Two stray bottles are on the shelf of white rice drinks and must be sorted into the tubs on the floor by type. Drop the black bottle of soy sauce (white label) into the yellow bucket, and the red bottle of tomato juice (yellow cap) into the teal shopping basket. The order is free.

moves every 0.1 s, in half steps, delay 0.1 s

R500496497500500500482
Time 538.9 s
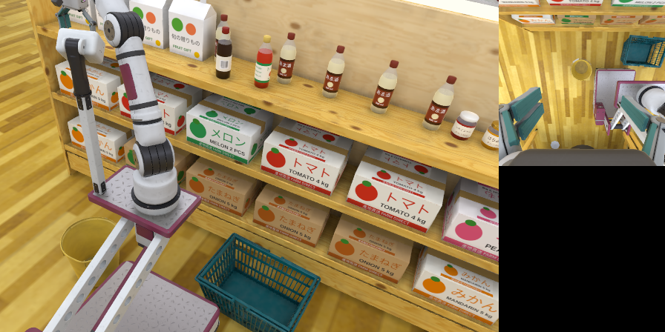C538 R362644603500600500590500456120e418614544

R508496501502502499500
R522498508504504499500
R539498518508506497500
R555500525512510493500
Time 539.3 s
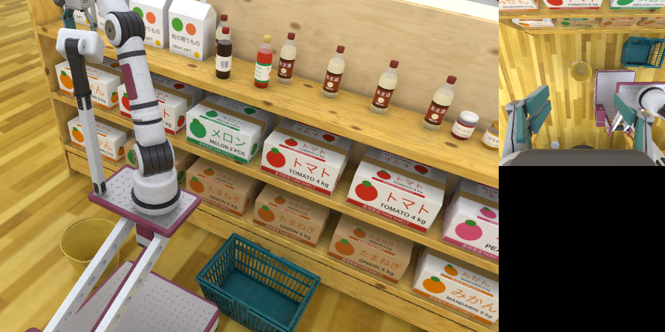C538 R366644606501600502589500454102e420612543

R571500533515514491500
R588500541517516489500
R596502545519516488500
R598502545519516488500
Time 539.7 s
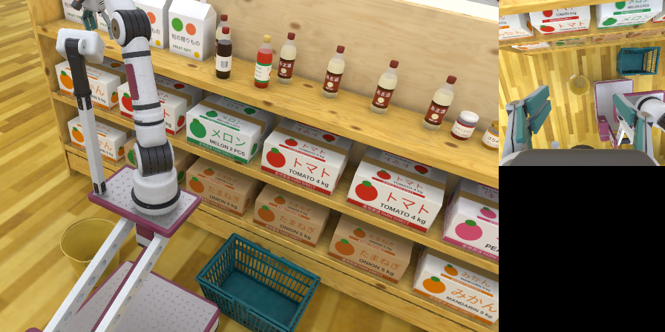C538 R384645615510599514583500444102e427609538

R597504543519516488500
R598504541517516486500
R598502541519514485500
R598504541519514485500
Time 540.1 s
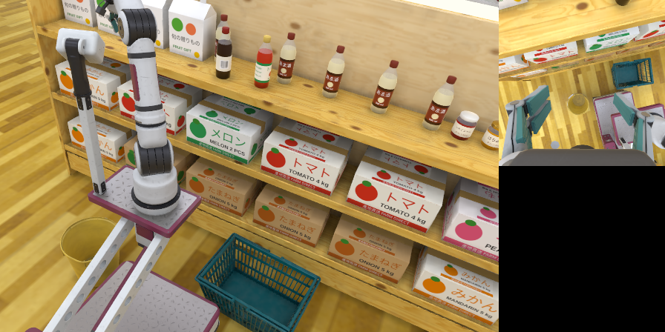C538 R406647624522594525575500434102e432607534

R599504539518514484500
R598504538518512484500
R601504538518512484500
R600502537516512482500
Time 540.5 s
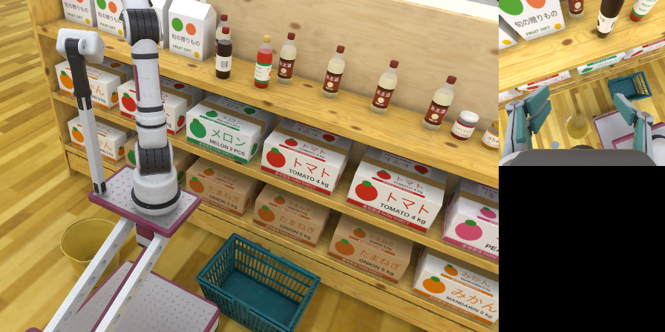C538 R425649632534588533569500428102e435606532

R598504538518510481500
R598504535518508481500
R600504534516506482500
R598504535515506481500
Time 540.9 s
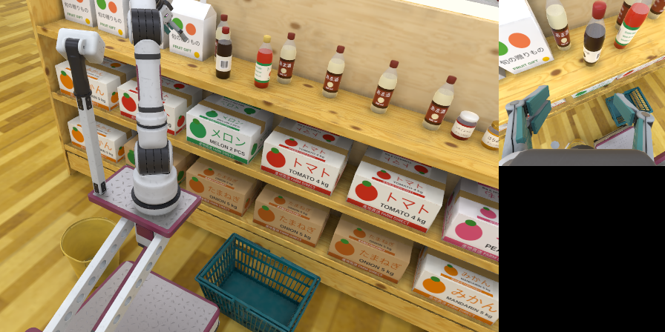C538 R447651641548578540564500423102e437606531

R590504531515506481500
R579502527513504485500
R560500519511502489500
R543500512508500491500
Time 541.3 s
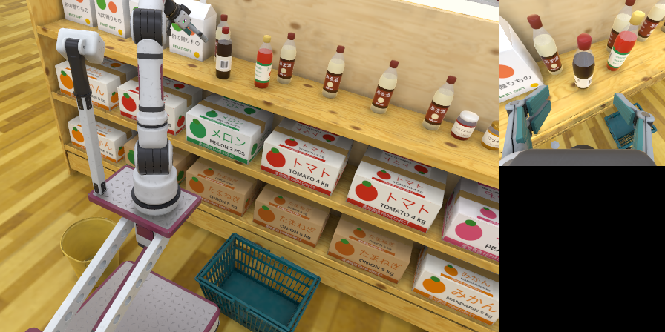C538 R466652647559568545561500420102e439606533

R522498506
R508496501
R502496499502500499500
hold
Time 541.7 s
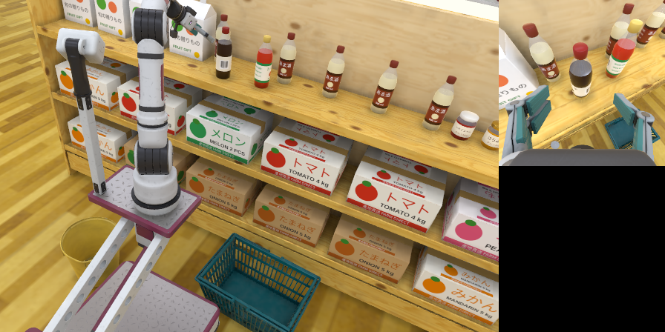C538 R471653649561565546561500421102e440606534

hold
R503500500
R511508507
R521518517
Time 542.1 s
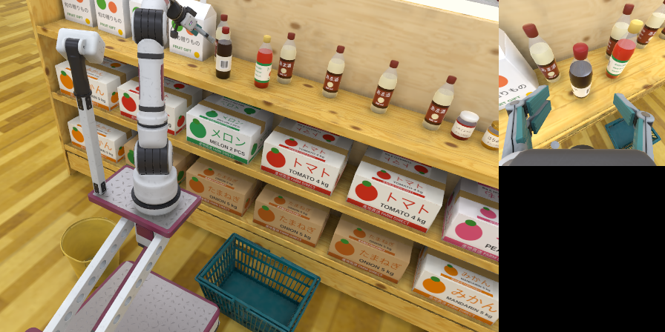C538 R472654650561564547561500421102e440606534

R530528525
R540540532500502500500
R549550540
R553554545
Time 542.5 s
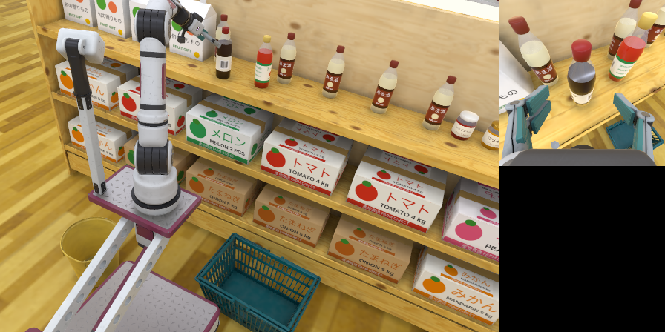C538 R480663657561565546560500420102e441610543

R550550542502500499500
R545542536
R537534527
R528526519
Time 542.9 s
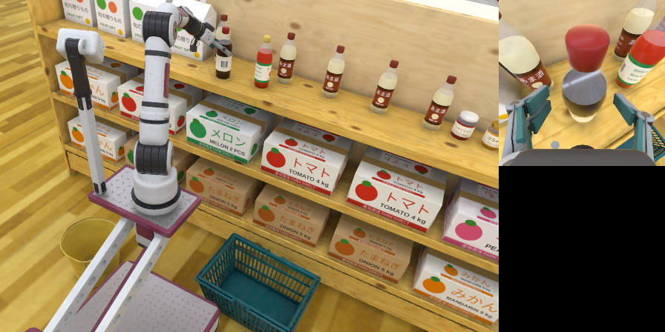C538 R489673665562564546559500420102e443613551

R520516512
R512508506
hold
hold
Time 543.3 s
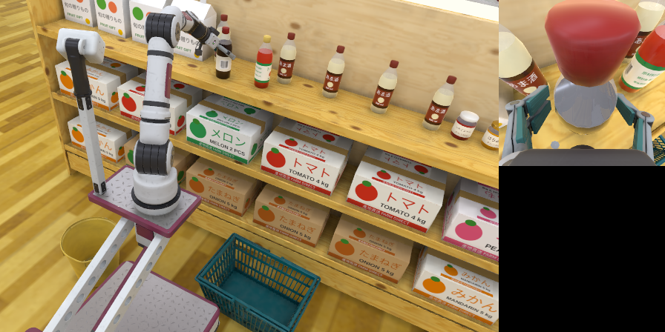C538 R493677668562564546560500420102e444616556

hold
hold
hold
R499492496
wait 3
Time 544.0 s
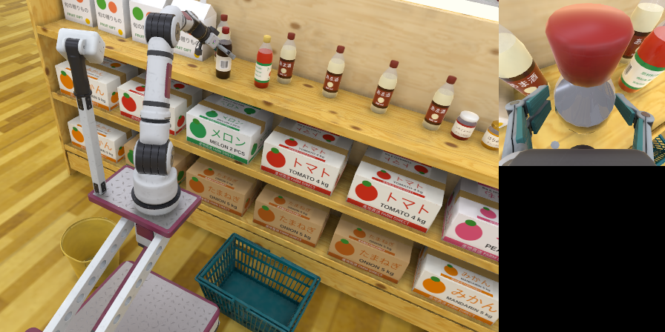C538 R493676668562564546560500420102e444616556

R500496497500500500460
R500496497500500500460
R500496497500500500460
R500496497500500500475
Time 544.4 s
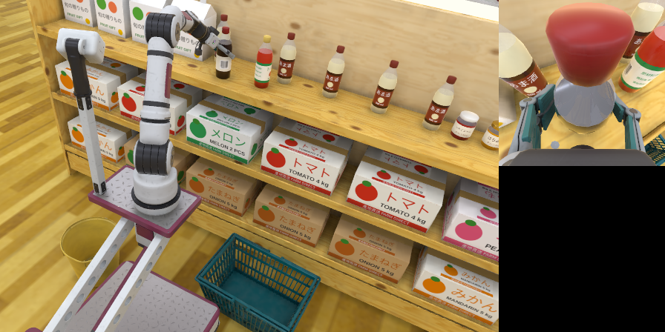C538 R493676668562564546560500420063e444616556

R499496498
hold
hold
R499496498500500500497
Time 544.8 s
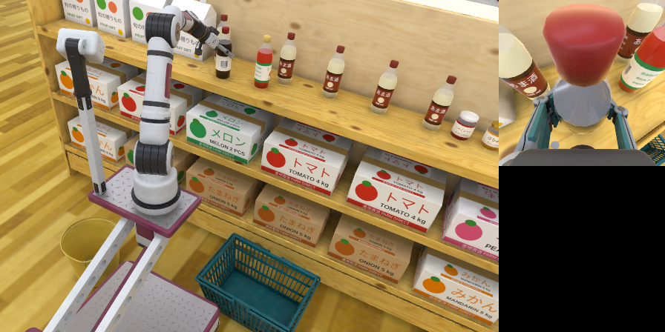C538 R493676668562564546560500420061e444616556

hold
hold
R499486498
R498474497
R497458492
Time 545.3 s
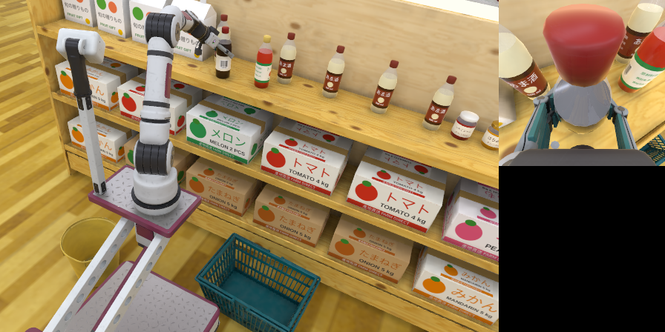C538 R493676668562564546560500420060e444616556

R494450492
R493454491
R493468491
R495480494
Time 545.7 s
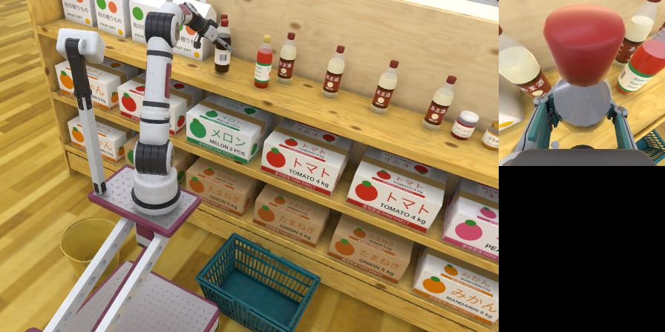C538 R492667667562564546560500420060e444614553

hold
R499492496
hold
hold
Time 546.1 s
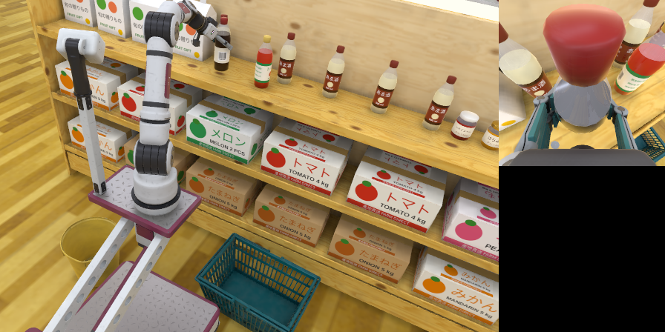C538 R491666666562564546560500420060e444614552

hold
R489492489501498502500
R476488478500498503500
R459484466496498505500
R444486455495496506500
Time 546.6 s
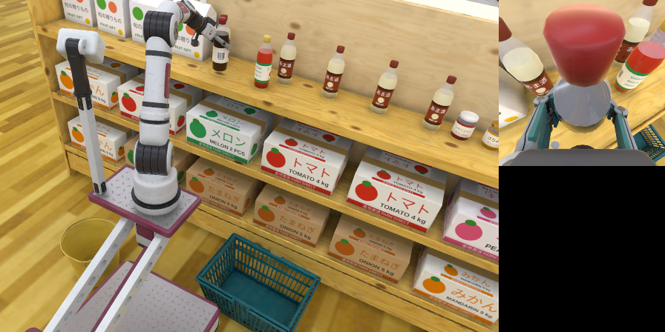C538 R489666664561565546560500420060e444613550

R427490445495496509500
R416500438491496512500
R412512439489494511500
R413522441489494511500
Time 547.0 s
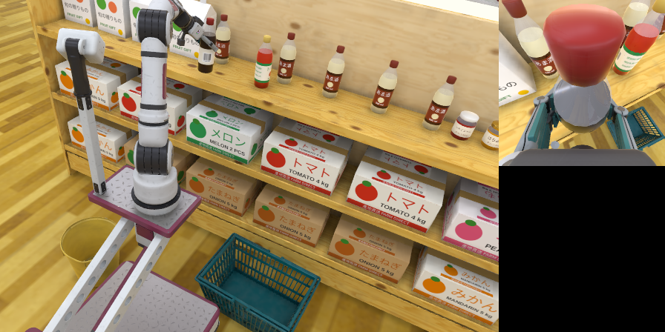C538 R473665654555571545563501422060e441608540

R411534445490494513500
R415544450490494513500
R418556453489494511500
R422560455489496511500
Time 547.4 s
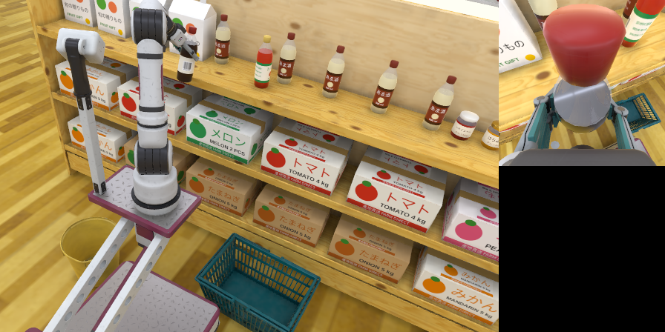C538 R454673642546578542567501425060e439606533

R424564458487496513500
R426566461489494511500
R429570461489494511500
R431570460489494511500
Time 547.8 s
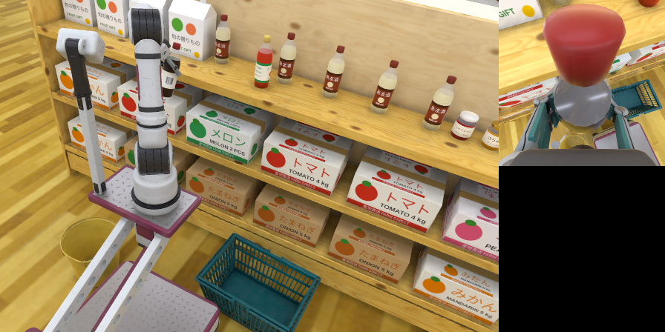C538 R438689634538585537569500428060e437606533

R432574462489494511500
R433574463490494510500
R434572460490494510500
R436570461489494511500
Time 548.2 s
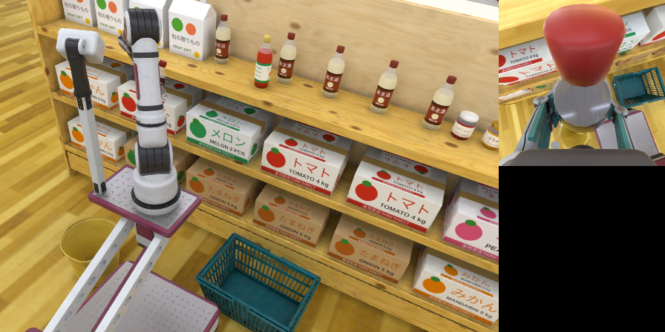C538 R422706626530590531572500431060e433608537

R435570459489494511500
R435574459489492509500
R434572458489492509500
R437572458489494509500
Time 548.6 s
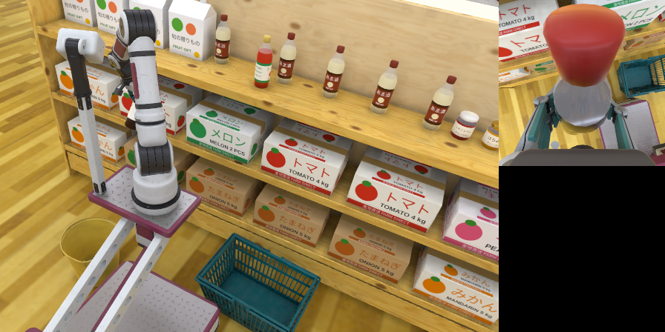C538 R406726617521595524576500435060e427612546

R437570458490494510500
R438570457490492510500
R437572452489492509500
R437570452489494509500
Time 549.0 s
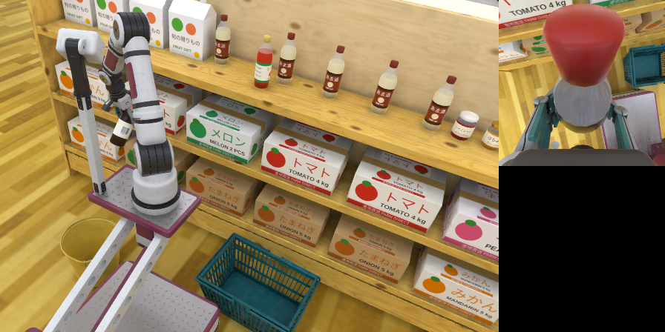C538 R392743609513597518579500439060e419618554

R439570454489494509500
R440570453491492507500
R440570453491492507500
R441570450489494506500e455550537
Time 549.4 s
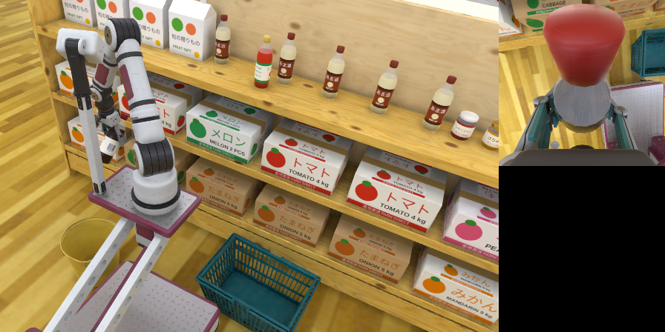C538 R380758600508599512582500443060e411625560

R442568451489494506500
R441570450491492507500
R443570450491494507500
R444570447491494507500
